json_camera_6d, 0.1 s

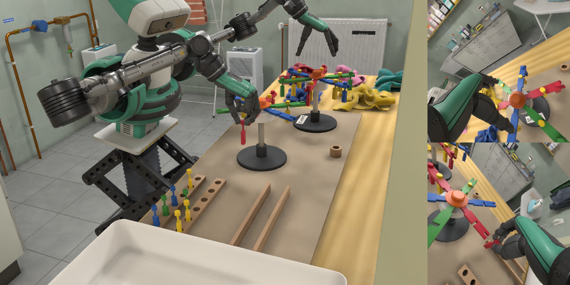R 74 -61 1084, 6 90 43, 99 -2 -11, 7, tips 15 36 124, 24 58 125, 6 59 125, -10 41 61, -22 40 56. L 348 -305 1412, 7 90 44, -97 -5 25, 96, tips 15 12 123, 21 -106 124, 4 -106 125, -13 -107 122, -28 -104 102. Base. Camera 640, -7 -89 -44
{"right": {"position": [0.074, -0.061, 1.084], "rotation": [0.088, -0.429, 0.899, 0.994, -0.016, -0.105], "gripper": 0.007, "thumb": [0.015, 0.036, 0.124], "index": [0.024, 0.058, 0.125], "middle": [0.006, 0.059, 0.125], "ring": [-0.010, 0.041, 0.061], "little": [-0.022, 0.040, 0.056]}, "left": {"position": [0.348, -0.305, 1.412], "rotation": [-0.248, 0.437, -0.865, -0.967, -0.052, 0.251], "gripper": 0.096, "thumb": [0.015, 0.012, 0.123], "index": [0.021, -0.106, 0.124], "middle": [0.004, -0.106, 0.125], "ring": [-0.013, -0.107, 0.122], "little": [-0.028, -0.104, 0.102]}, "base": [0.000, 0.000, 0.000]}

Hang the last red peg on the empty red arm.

{"right": {"position": [0.079, -0.067, 1.098], "rotation": [0.126, -0.415, 0.901, 0.990, -0.010, -0.142], "gripper": 0.000, "thumb": [0.015, 0.040, 0.124], "index": [0.024, 0.057, 0.125], "middle": [0.006, 0.058, 0.124], "ring": [-0.010, 0.041, 0.062], "little": [-0.021, 0.040, 0.056]}, "left": {"position": [0.348, -0.305, 1.412], "rotation": [-0.248, 0.437, -0.865, -0.967, -0.052, 0.251], "gripper": 0.096, "thumb": [0.015, 0.012, 0.123], "index": [0.021, -0.106, 0.124], "middle": [0.004, -0.106, 0.125], "ring": [-0.013, -0.107, 0.122], "little": [-0.028, -0.104, 0.102]}, "base": [0.000, 0.000, 0.000]}
